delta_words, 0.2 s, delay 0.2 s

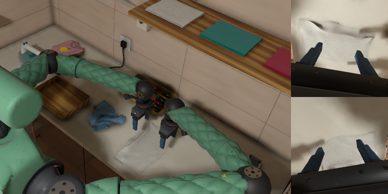R 203 1198 1011, 0 100 0, -63 0 -78, 80. L 79 1198 1112, 0 100 0, 62 0 78, 80. Base. Camera 1340, 6 68 73, 100 -8 0

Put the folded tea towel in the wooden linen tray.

R left 11 down 11 away 9 close 7 L left 4 down 11 away 3 close 10 B500500500
